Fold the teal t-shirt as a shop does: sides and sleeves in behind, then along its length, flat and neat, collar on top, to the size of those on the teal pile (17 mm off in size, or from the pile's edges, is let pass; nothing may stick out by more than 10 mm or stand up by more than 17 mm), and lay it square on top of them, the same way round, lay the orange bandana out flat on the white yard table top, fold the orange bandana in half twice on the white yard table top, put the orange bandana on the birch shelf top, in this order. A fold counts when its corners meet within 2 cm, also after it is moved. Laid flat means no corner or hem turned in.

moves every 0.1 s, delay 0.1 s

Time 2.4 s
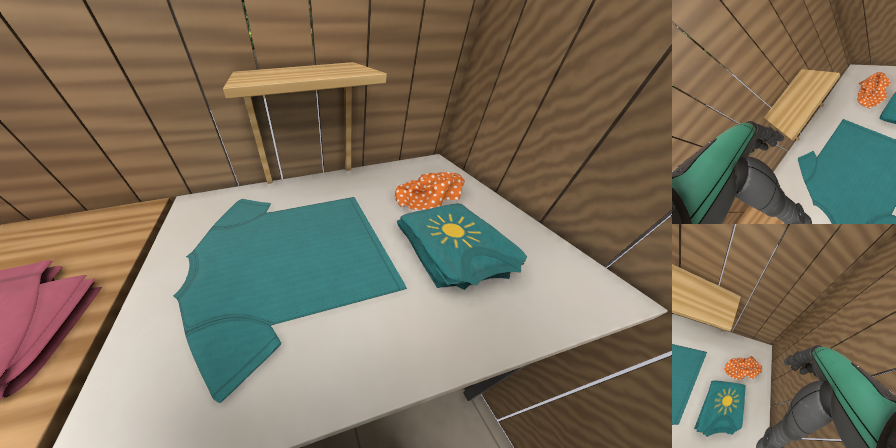C541 R558445321500600501513499599096t515488623i521606624m504606625r487607622l472604602e560468252 L451463319500600500486500401096t515512623i521394624m504394625r487393622l472396602e403479263

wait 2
R498500502501500501500
R495501506502499504500
R491501511503499506500
R487502515504498509500
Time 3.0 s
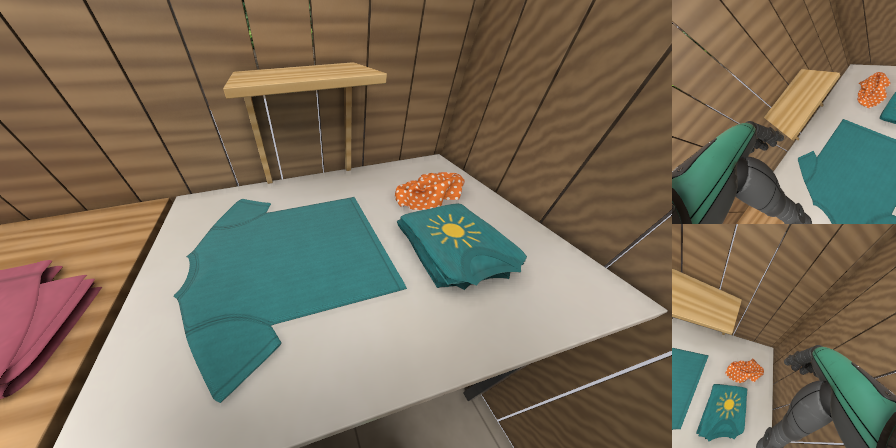C541 R556446323496600502513498599096t515488623i521606624m504606625r487607622l472604602e561468253 L451463319500600500486500401096t515512623i521394624m504394625r487393622l472396602e403479263

R482501519505498512500
R479501521506498516500
R474500522506497520500
R471499522505497524500e517511509
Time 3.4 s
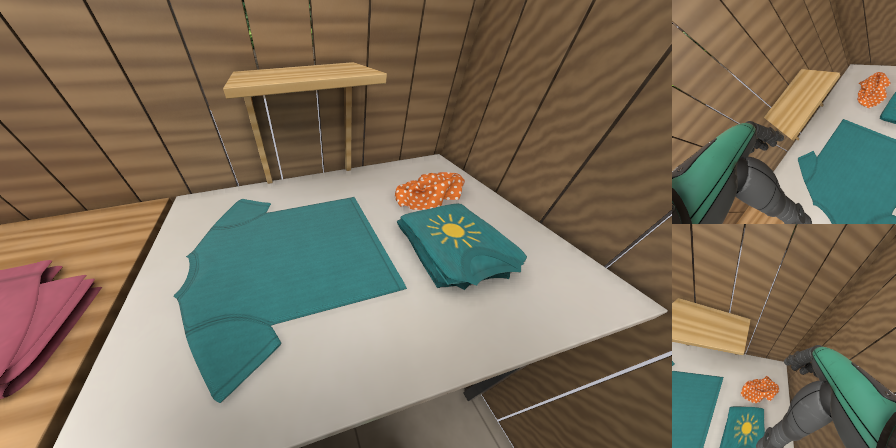C541 R548446331478597509511493599096t515488623i521606624m504606625r487607622l472604602e563470256 L451463319500600500486500401096t515512623i521394624m504394625r487393622l472396602e403479263

R467497521504497528500e517512509
R463494518502496532500e518515510 L500499499
R462491514500496537500e521518514
R463485509497495541500e522520513
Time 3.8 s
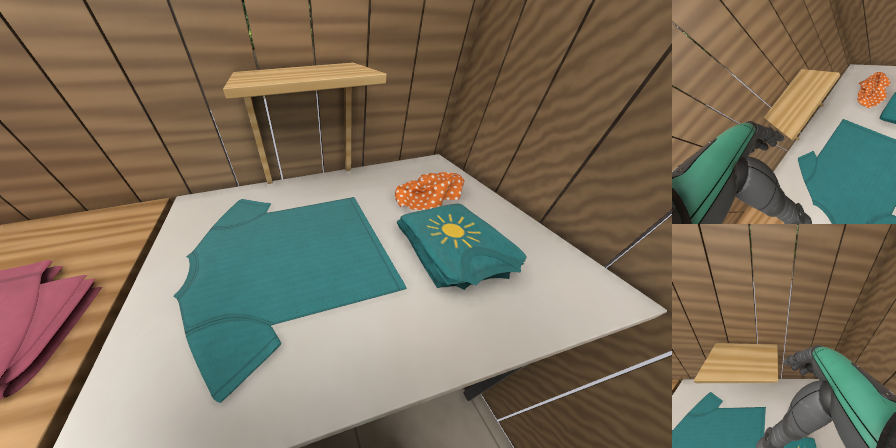C541 R532444339442581511508493599096t515488623i521606624m504606625r487607622l472604602e569475260 L451463319500600500486500401096t515512623i521394624m504394625r487393622l472396602e403479263

R466481504492494545500e522522512
R471475498487493549500e523524512
R478471493482492552500e525527512
R488467489476490554500e525529510
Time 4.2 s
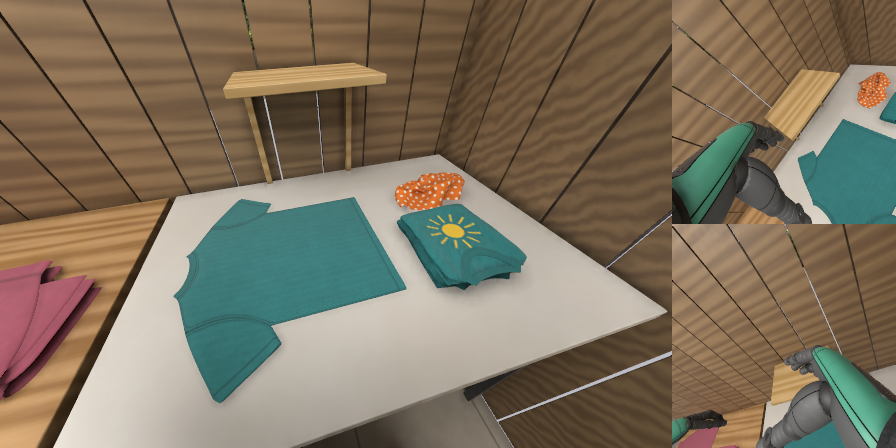C541 R518434339405531497499509600096t515488623i521606624m504606625r487607622l472604602e577483265 L451463319500600500486500401096t515512623i521394624m504394625r487393622l472396602e403479263

R501466488470487555500e525530507
R513466489465484556500e525531506
R523468490461481555500e524531504
R527473493457478553500e521529503
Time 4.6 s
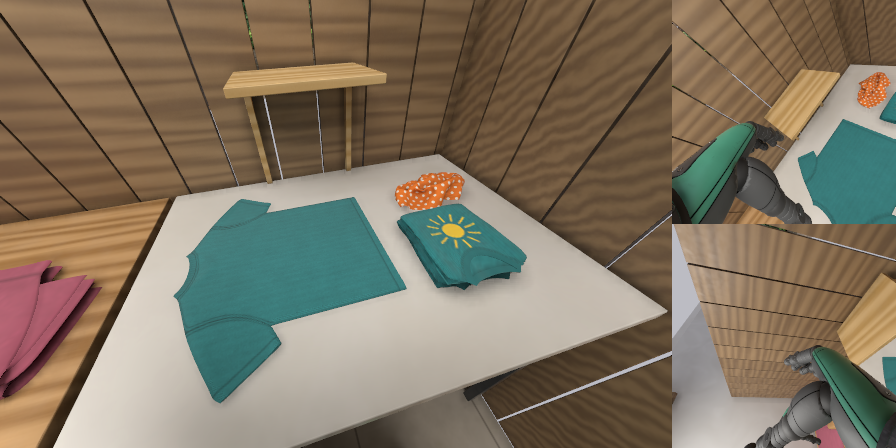C541 R519417334413453483463537585096t515488623i521606624m504606625r487607622l472604602e587495268 L451463319500600500486500401096t515512623i521394624m504394625r487393622l472396602e403479263

R526478497455476549500e517525501
R520485502453473546500e514518498
R516493506452470544500e512516498
R514503511450468543500
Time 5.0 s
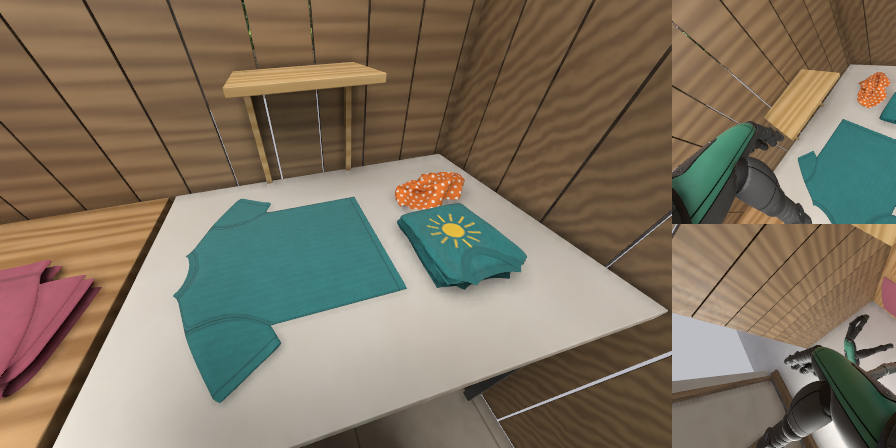C541 R531407334466406509414535537096t515488623i521606624m504606625r487607622l472604602e594504268 L451462319500600500486500401096t515512623i521394624m504394625r487393622l472396602e403479263

R511514515449467542500
R507524518448466541500
R502535519447467541500
R497544518447468540500
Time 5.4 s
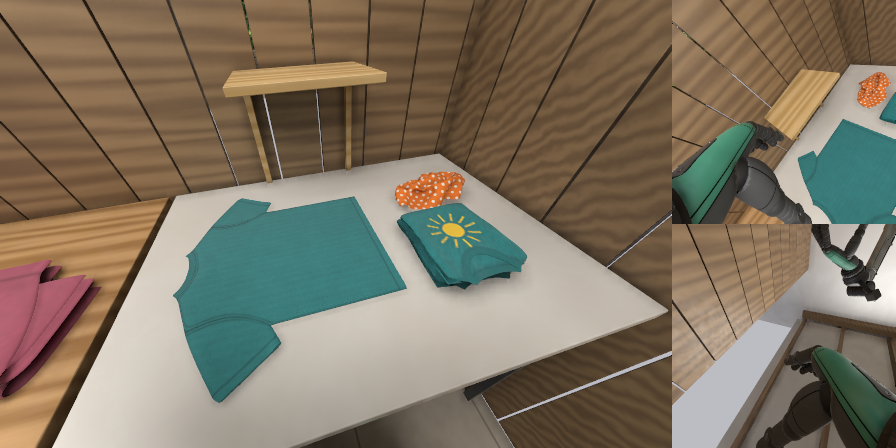C541 R536414343500426567403484483096t515488623i521606624m504606625r487607622l472604602e598510267 L451462318500600500486500401096t515512623i521394624m504394625r487393622l472396602e403479263

R491553516447469540500e510513495
R487559512447472540500e510512494
R485567508445476540500e509513495 L500500500
R485575504443481539500e510512493
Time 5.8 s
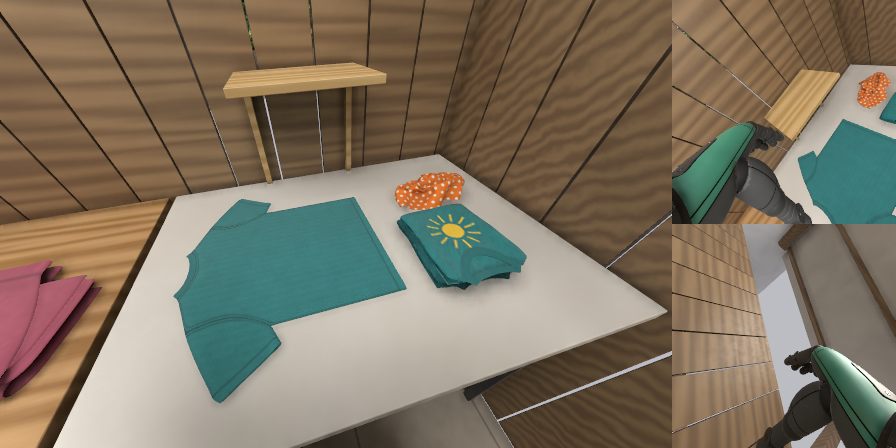C541 R532439351488489599439422484096t515488623i521606624m504606625r487607622l472604602e602515265 L451463319500600500486500401096t515512623i521394624m504394625r487393622l472396602e403479263

R488582501444489534500e509510493
R497582499450499524500
R509580499457507512500
R520573499464512501500e506509495
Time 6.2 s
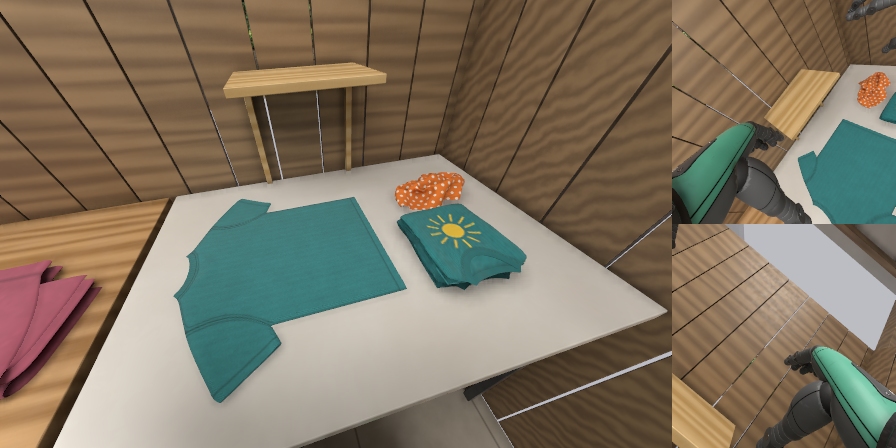C541 R528474351469549581476413543096t515488623i521606624m504606625r487607622l472604602e606521263 L451463319500600500486500401096t515512623i521394624m504394625r487393622l472396602e403479263

R524569495468512495500e504508496
R524565490470512493500e504508496
R524560484472511492500e504507496
R524556480474510493500e505509495
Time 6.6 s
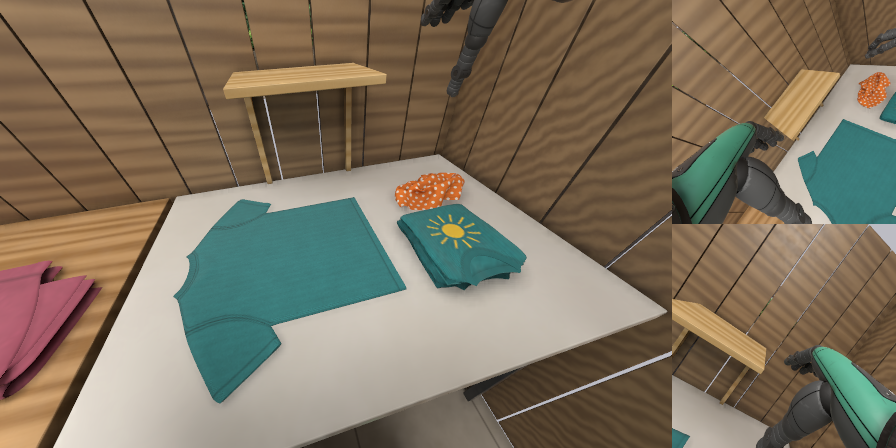C541 R538504347484581556483442579096t515488623i521606624m504606625r487607622l472604602e609525260 L451463319500600500486500401096t515512623i521394624m504394625r487393622l472396602e403479263

R526551478475510495500e506511494
R527546477477511497500e506511493
R528543476479512498500e507512491
R527538476482513499500e507511490
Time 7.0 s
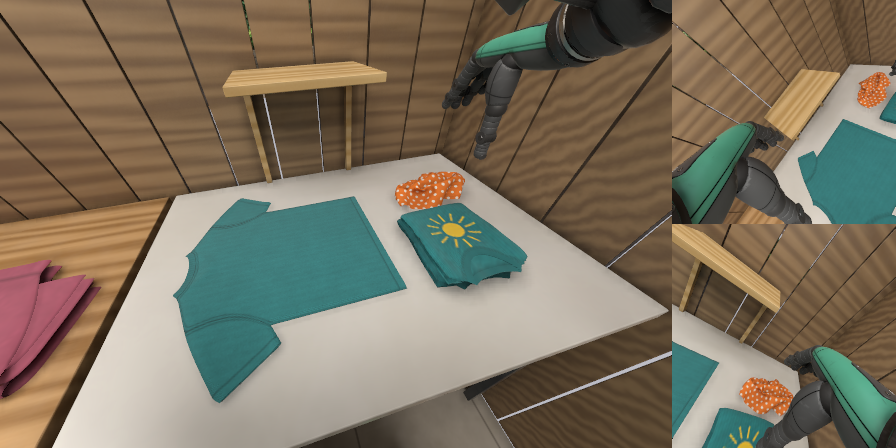C541 R549525337495596528493472596096t515488623i521606624m504606625r487607622l472604602e611529257 L451462319500600500486500401096t515512623i521394624m504394625r487393622l472396602e403479263

R524532478484512499500e506510491
R520527480486510499500e505509492
R516521483489508499500e504507493
R512515486492506499500e503505494
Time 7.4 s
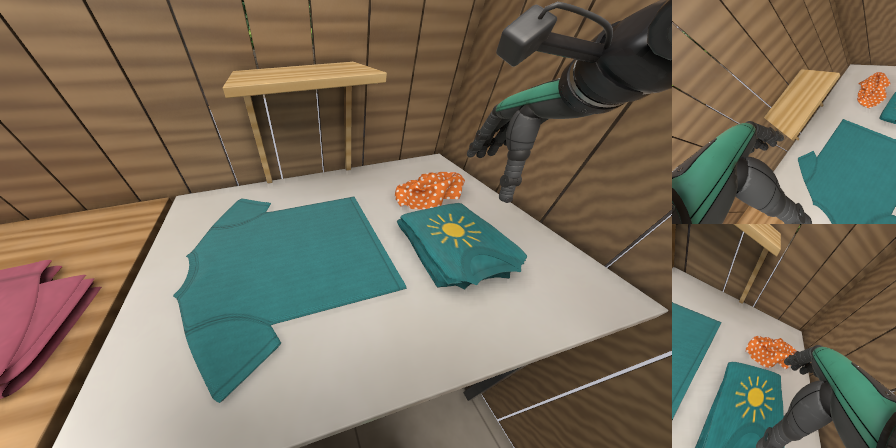C541 R558538328499600507509493599096t515488623i521606624m504606625r487607622l472604602e614533253 L451462319500600500486500401096t515512623i521394624m504394625r487393622l472396602e403479263

R509510490494504499500e502503496
R505505495e500502499
R502502498498501500500
hold
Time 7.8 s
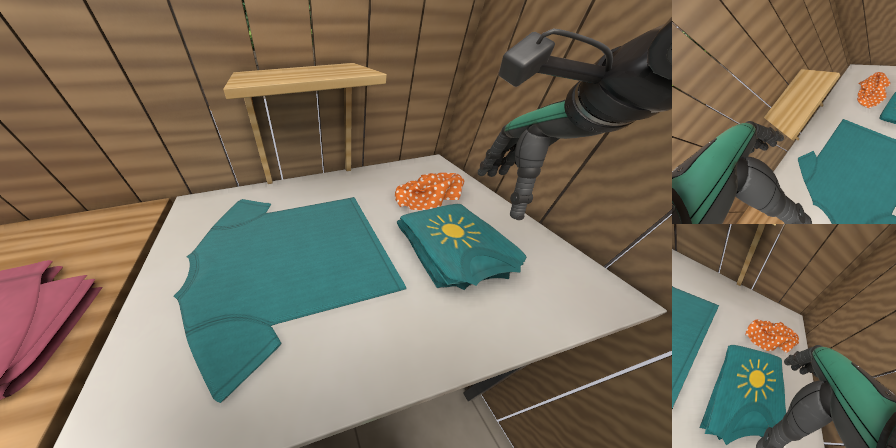C541 R561542324500600500514500599096t515488623i521606624m504606625r487607622l472604602e615535251 L451463319500600500486500401096t515512623i521394624m504394625r487393622l472396602e403479263

hold
hold
hold
B501499505
B504497517
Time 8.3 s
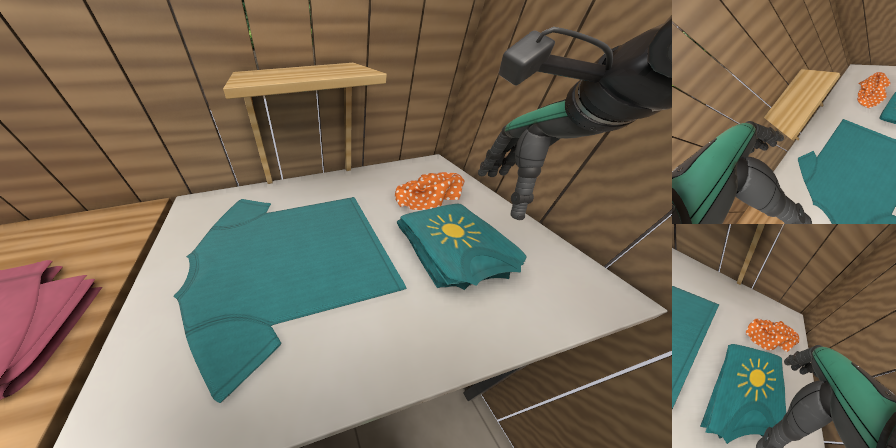C541 R561542324500600500514500599096t515488623i521606624m504606625r487607622l472604602e615535252 L451463319500600500486500401096t515512623i521394624m504394625r487393622l472396602e403479263

B508493534
B512490550
B516487563
R500500501 B518486571
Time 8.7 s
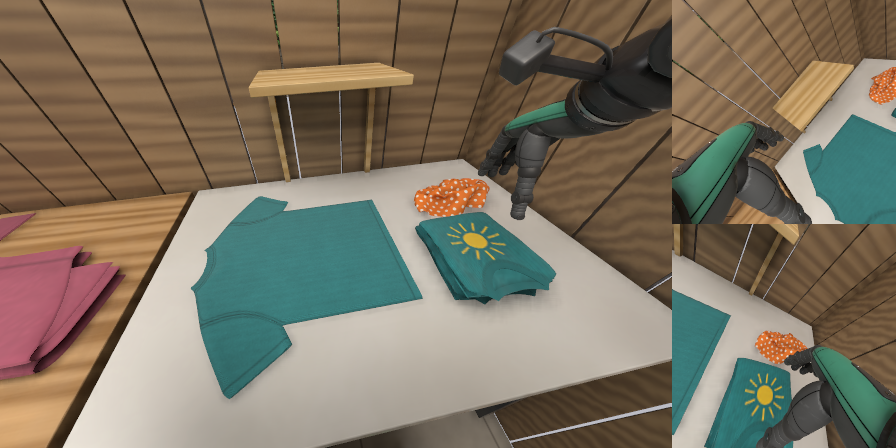C541 R561542324500600500514500599096t515488623i521606624m504606625r487607622l472604602e615535248 L451463319500600500486500401096t515512623i521394624m504394625r487393622l472396602e404479265

B518486573
B517487571
B516488564
B513490553
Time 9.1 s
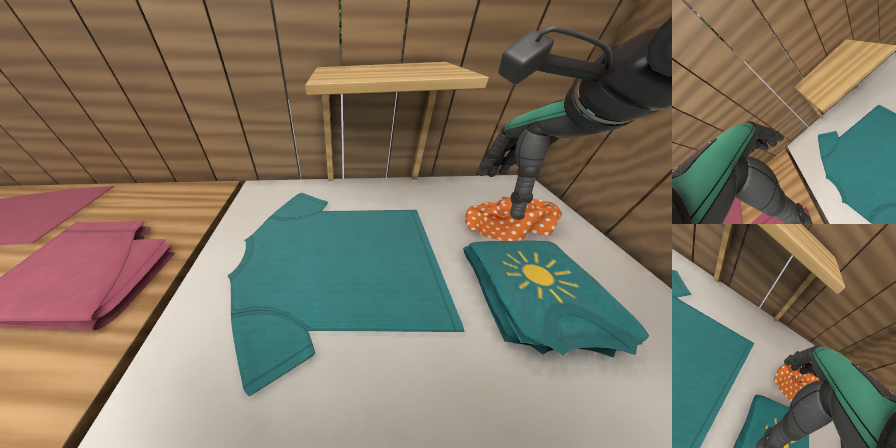C541 R561542324500600500514501599096t515488623i521606624m504606625r487607622l472604602e615535248 L451463319500600500486500401096t515512623i521394624m504394625r487393622l472396602e404479265

B509493537
B504496519
hold
hold
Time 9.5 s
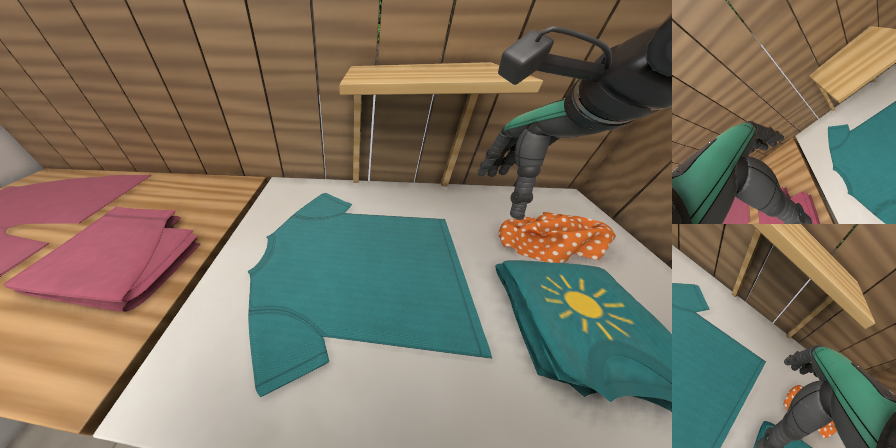C541 R561542324500600499514501599096t515488623i521606624m504606625r487607622l472604602e615535251 L451463319500600500486500401096t515512623i521394624m504394625r487393622l472396602e403479263

hold
hold
hold
hold
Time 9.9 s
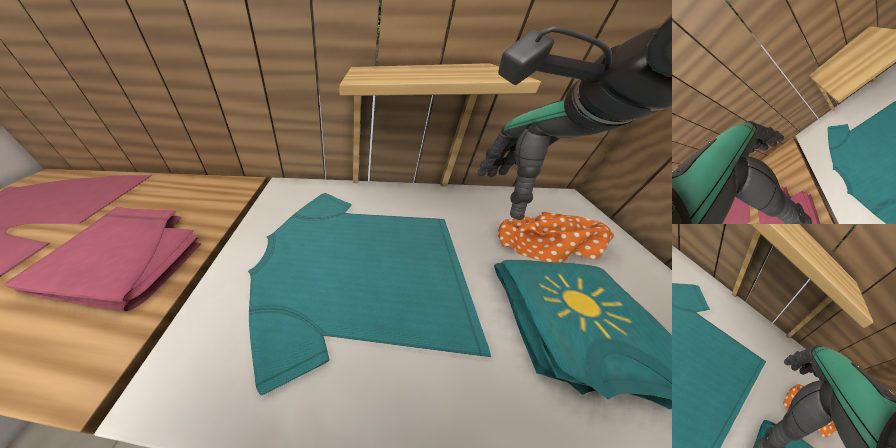C541 R561542324500600500514500599096t515488623i521606624m504606625r487607622l472604602e615535252 L451463319500600500486500401096t515512623i521394624m504394625r487393622l472396602e403479263

hold
R500501500t500501500i500499500m500499500r500499500l500499500 L501504499t500499500i500501500m500501500r500501500l500501500
R500502501t500506501i500494501m500493500r500493500l500495503 L501508500t500494501i500506501m500507500r500507500l500505503
R500504502t500511501i500489501m500488500r500488500l500492504 L502513501t500489501i500511501m500512500r500512500l500508504
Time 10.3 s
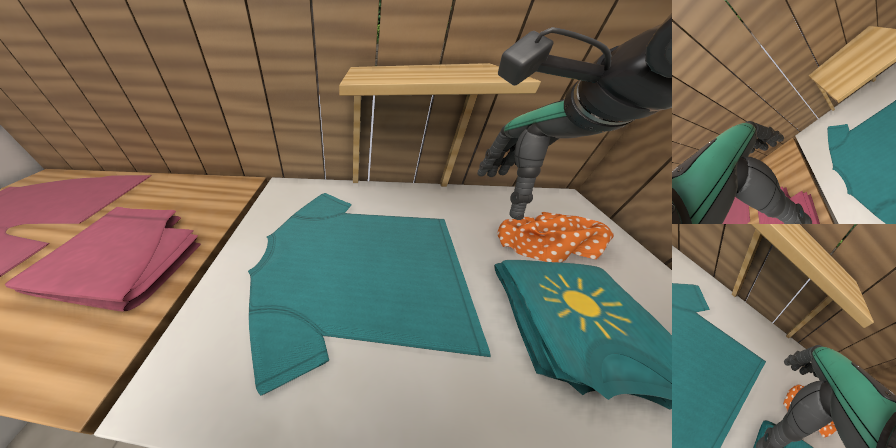C541 R561542324500600500514500599096t515489623i521604625m504606625r487606622l472603603e615535252 L452464319500600500486500401096t515511623i521396625m504394625r487394622l472397603e403479263

R500505503t500515501i500486501m500488500r500488500 L502516501t500485501i500514501m500512500r500512500
R500506503t500513500i500488500m500488500r500488500l501493503 L503520501t500487500i500512500m500512500r500512500l501507503
R500507503t500512500i500489500m500488500r500488500l501493503 L504522502t500488500i500511500m500512500r500512500l501506503
R500508504t500513500i500489500m500488500r500488500l500489503 L505525503t500487500i500511500m500512500r500512500l500510503
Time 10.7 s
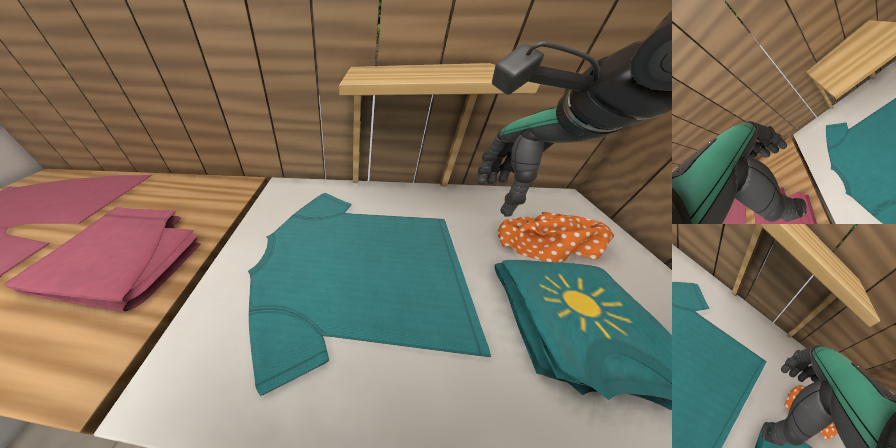C541 R561544325500600500514500599069t515505624i521588626m504590625r488590622l472595607e615536252 L453471319500600500486500401069t515495624i521412626m504410625r488410622l472405607e399483264

R500509505t500513500i500488500m500488500r500488500l500486502 L506529504t500487500i500512500m500512500r500512500l500514502
R500510506t500511500i500488500m500488500r500488500l500487500 L506533505t500489500i500512500m500512500r500512500l500511500e488513499
R500511507t500509500i500490500m500489500r500489500l500490499 L507535506t500491500i500507500m500511500r500511500l500506499
R500511507t500502500m500495500r500495500l500496500 L507537507t500498500i500506500m500505500r500505500l500507499
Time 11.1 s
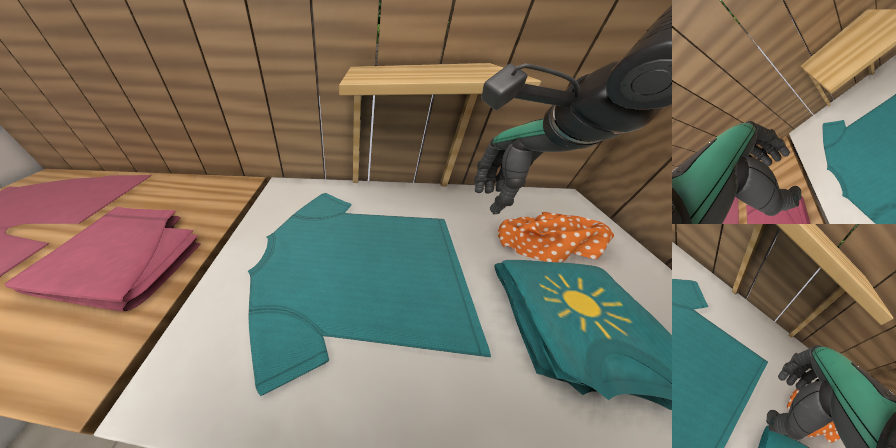C541 R561548328500600500514500599040t515519624i521574626m504575625r488575622l473578609e615537252 L455483321500600500486500401040t515481624i521426626m504425625r488425622l473421610e395488264

R500512507t500502500m500496500r500497500l500495500 L508540509t500498500m500504500r500503500l500504500
R500512508t500499500m500499500 L508541510m500501500l500505500
R500513509t500506499i500496499m500498499 L509541511t500491498i500505499m500503499l500503500
R500513509t500502500i500499500m500499500 L509540511t500499500i500501500m500501500e495512503
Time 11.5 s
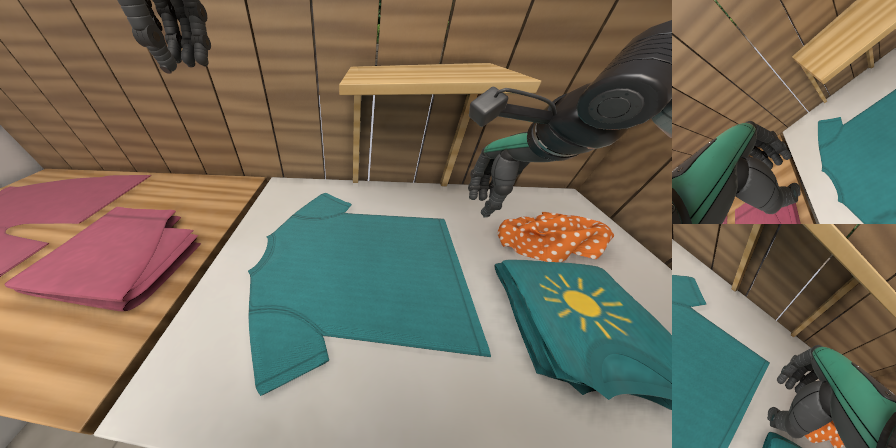C541 R561553331500600500514500599033t515522624i521570626m504570625r488570622l473572609e614539252 L458499325500600500486500401032t515478624i521430626m504430625r488430622l473426609e391495265

R500513508t500504500i500498500m500499500 L510540512t500494499i500504499m500502499e496510503
R500511509t500500501i500502500 L510539513t500502501i500498500m500499500e498509504
R500511509 L510539513
R500513509t500499500 L509539513
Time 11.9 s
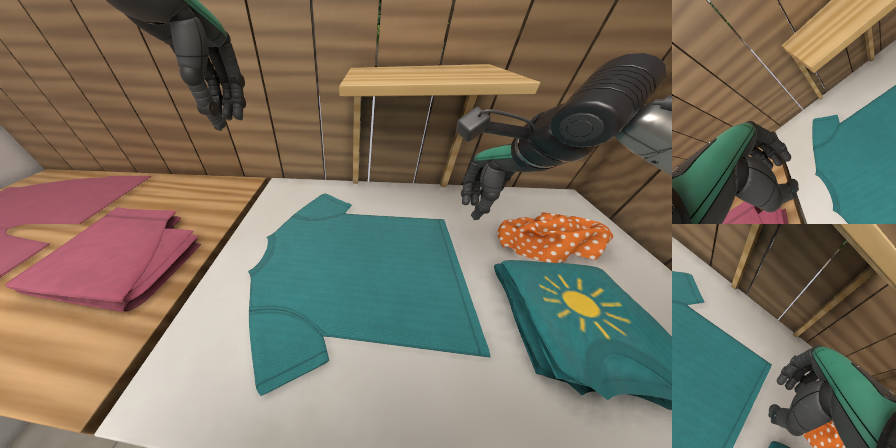C541 R561558335500600500514501599028t515525625i521568625m504569625r488570622l473572609e613541253 L462515330500600500486500401027t515474624i521432625m504431625r488430622l473428609e389500267

R500512509m500501500 L509537514
R500512509 L510537515
R501511509 L511537516
R500511509 L512538518e507505511
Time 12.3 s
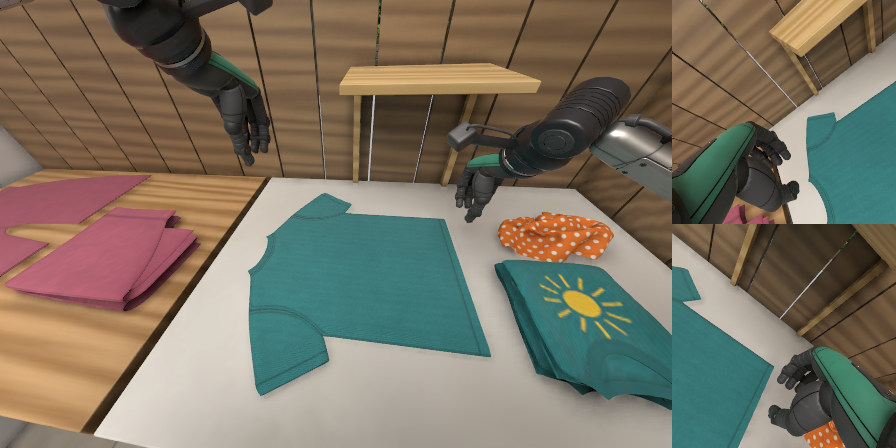C541 R562563339500600499514501599030t515524624i521569625m504570625r488570622l473572609e612543254 L466531336500600500486500401029t515475624i521431625m504431625r488430622l473428609e390504270

R501512510 L512537520
R500511510 L512537522
R500511510 L512536523
R500510510 L512536525
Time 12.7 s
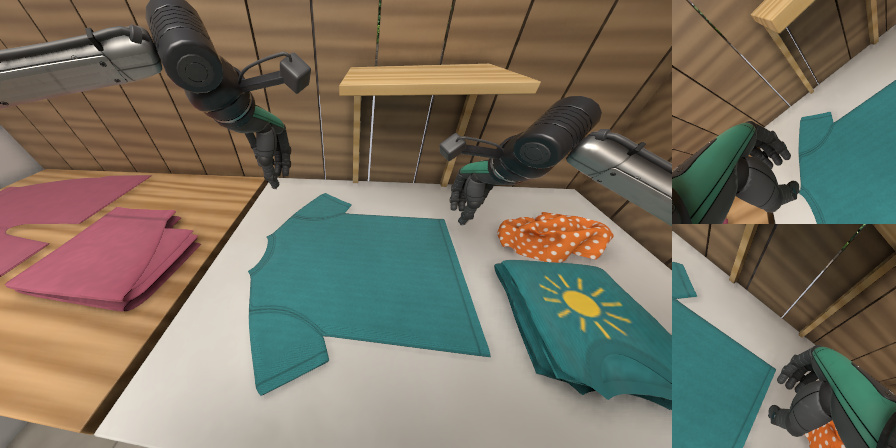C541 R562568343500600499514501599030t515524624i521569625m504570625r488570622l473572609e610545255 L471546345500600500486500401030t515475624i521431625m504431625r488430622l473428609e393506276

R501511510 L513534525e517505517
R501511510e497502503 L512533527
R500511510 L512530528
R500508511501500500500 L512528529
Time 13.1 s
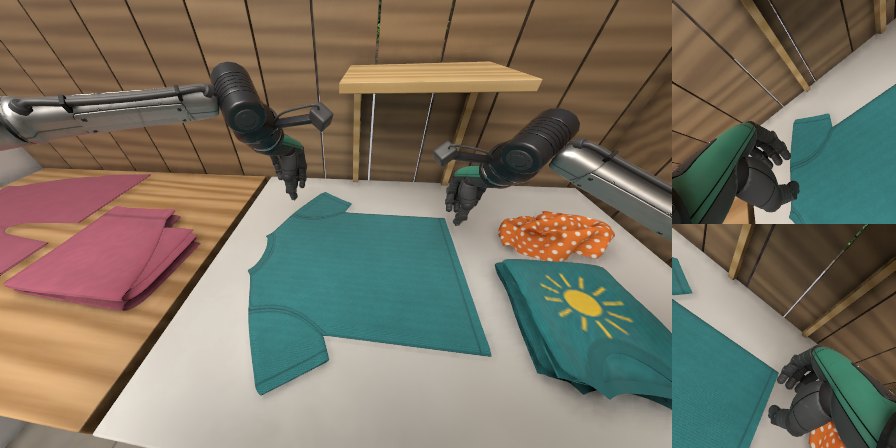C541 R562572347500600499514501599030t515524624i521569625m504570625r488570622l473572609e609547257 L476560355500600500486500401030t515475624i521431625m504431625r488430622l473428609e400509282

R500511510 L511528529
R501510511 L511525531
R501510511 L510522531
R501509511 L510519531
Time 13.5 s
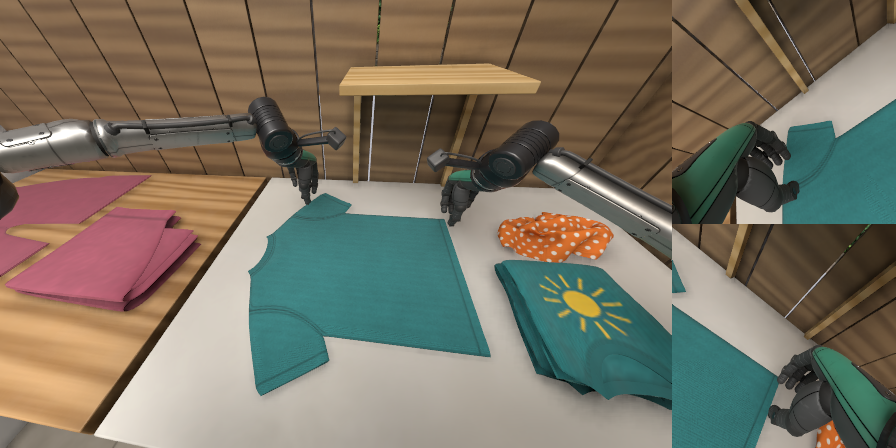C541 R562577351500600500514500599030t515524624i521569625m504570625r488570622l473572609e607548259 L481571368500600500486500401030t515475624i521431625m504431625r488430622l473428609e408513290

R500508510 L509517531
R500507509 L508515530
R501507508 L507512528
R501506507 L506509525501499500500e524507509
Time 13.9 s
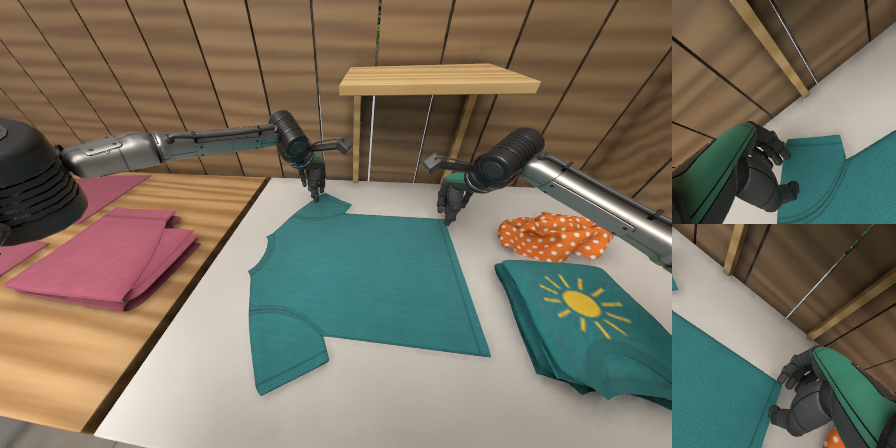C541 R562580355500600500514500599030t515524624i521569625m504570625r488570622l473572609e605549261 L484578380500600500486500401030t515475624i521431625m504431625r488430622l473428609e418518295

R501505506 L506508523e523507507
R500503506 L505507520e521507506
R500503505 L504506517
R500502504 L503503513
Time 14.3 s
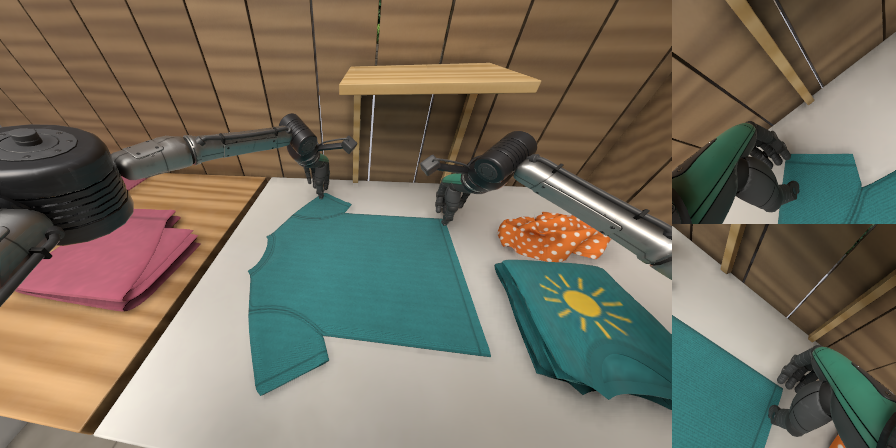C541 R563582358500600500514500599030t515524624i521569625m504570625r488570622l473572609e603550262 L486582389500600500486500401030t515475624i521431625m504431625r488430622l473428609e428522299

R500502502 L502502510
L501500505
R500500500 L500500502
hold
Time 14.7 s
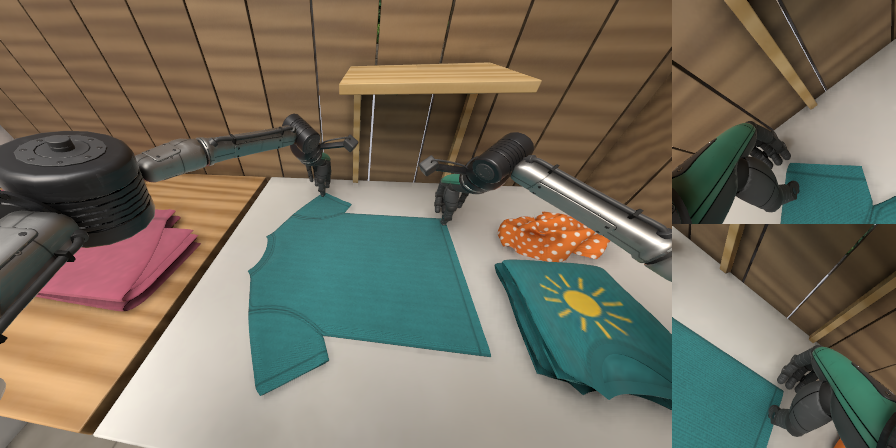C541 R563583359500600500514500599030t515524624i521569625m504570625r488570622l473572609e602550262 L487583392500600500486500401030t515475624i521431625m504431625r488430622l473428609e433524300

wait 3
R500502500 L500502499
R500505499 L499505499
R500507499 L498508499
R501508499 L498508499
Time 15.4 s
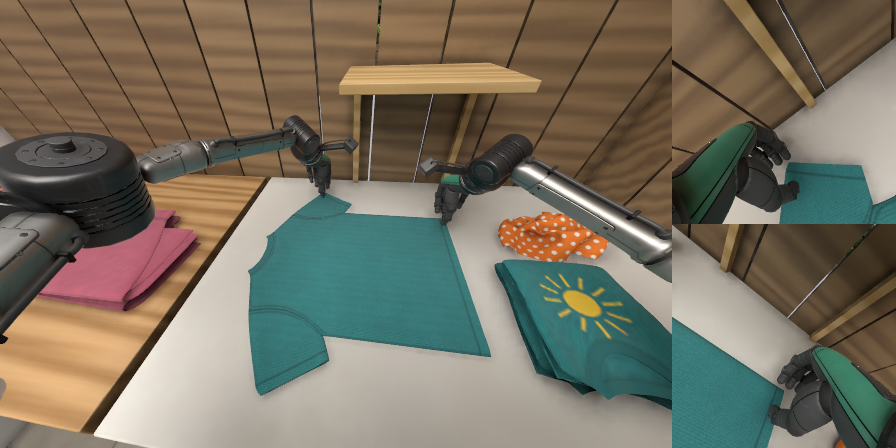C541 R563584359500600500514500599030t515524624i521569625m504570625r488570622l473572609e602550262 L487584392500600500487500401030t515475624i521431625m504431625r488430622l473428609e433524300

R501508499 L499507499
R501507499 L499506499
hold
hold
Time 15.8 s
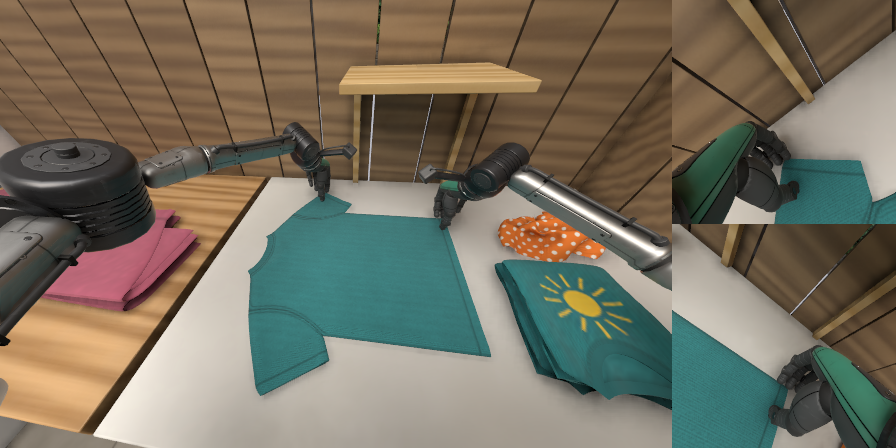C541 R563587359500600500514500599030t515524624i521569625m504570625r488570622l473572609e602552262 L486587392500600500487500401030t515475624i521431625m504431625r488430622l473428609e432526300

hold
hold
R500503500 L500502500
R500504500t499500500 L500504500
R500504499 L500504500
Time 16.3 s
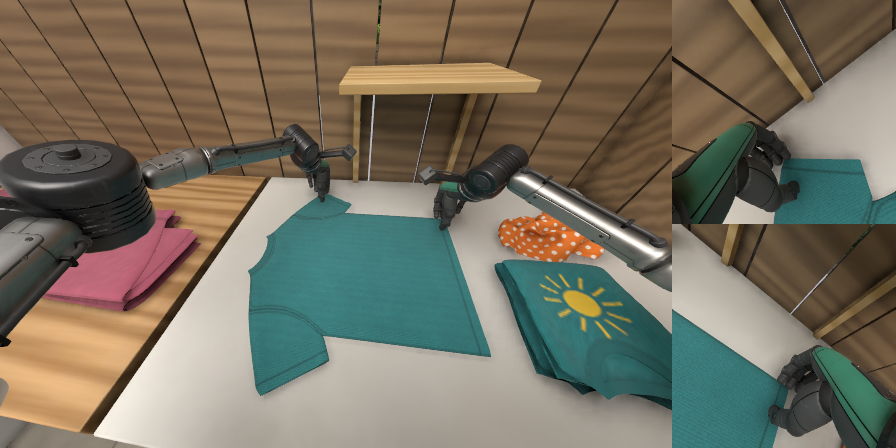C541 R563587359500600500514500599030t515524624i521569625m504570625r488570622l473572609e602552262 L486587392500600500487500401030t515475624i521431625m504431625r488430622l473428609e432526300

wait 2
Rm500499500 Lt499501500
Rt499498500
R500505501 L500505500
R500507501 L500506500t500502500
R500508500 L500507500
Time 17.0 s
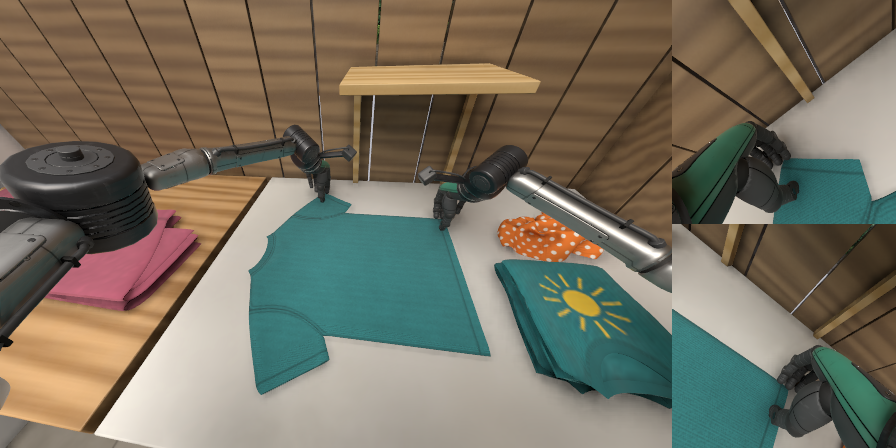C541 R563587359500600500514500599029t515525624i521569625m504569625r488570622l473572609e602552262 L487588392501600500487500401029t515475624i521431625m504431625r488430622l473428609e432526300

Rm500501501
R501508500 Lt500501500r500502500l500502500
Rt500498501 Lt501496500i500502500m500501500r500505500l500505500
Lt501492499i500504500m500502500
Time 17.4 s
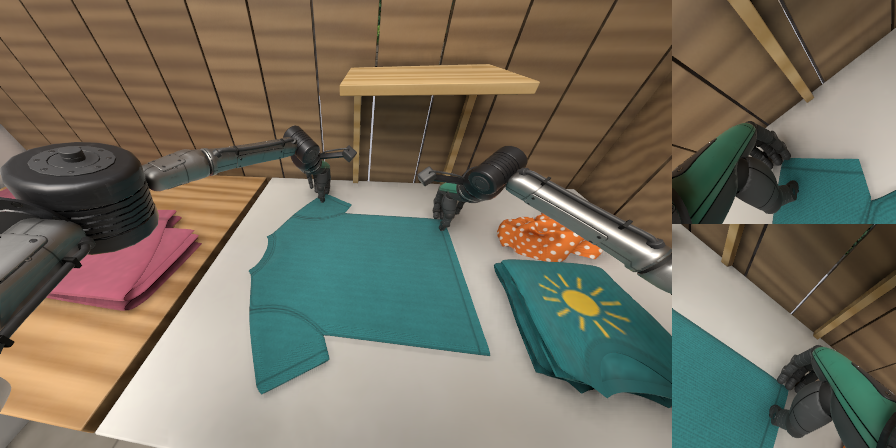C541 R563588359500600500514500599029t515525624i521569625m504569625r488570622l473572609e602552262 L487588392501600500487501401029t515475624i521431625m504431625r488431622l473429609e433527301

Rt500500501i500498500m500498500r500497500l500497500 Lt501487498i500506499m500503500
R501508499t500503500i500496500m500495500r500495500l500495500 L499507501t503476492i500512496m500506498r500502500l500502500
R500508498t500504500r500495500l500495500 L499507500t504467486i499518494m500510497r500503500l500502500
R500508498i500496500m500495500r500495500l500495500 L499505498i499515495m500510497r500504500l500503500
